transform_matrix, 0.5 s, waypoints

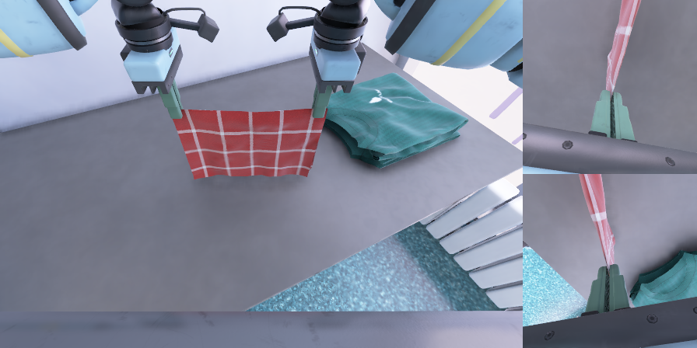R 548 -107 982, 0 0 -100, 100 2 0, 2. L 549 158 980, 0 0 -100, -100 0 0, 2. Base. Head 0 54. Camera 200 -1 1262, 58 0 -81, 0 -100 0
right matrix: -0.019 1.000 0.003 0.548 1.000 0.019 -0.001 -0.107 -0.001 0.003 -1.000 0.982; gripper: 0.002
left matrix: 0.002 -1.000 -0.002 0.549 -1.000 -0.002 0.004 0.158 -0.004 0.002 -1.000 0.980; gripper: 0.002
base: 0.000 0.000 0.000
head: -0.001 0.951

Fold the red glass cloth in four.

right matrix: -0.018 1.000 0.003 0.548 1.000 0.018 -0.003 -0.107 -0.003 0.003 -1.000 0.982
left matrix: 0.001 -1.000 -0.002 0.548 -1.000 -0.001 0.003 0.159 -0.003 0.002 -1.000 0.980; gripper: 0.001
base: 0.010 -0.043 -0.073
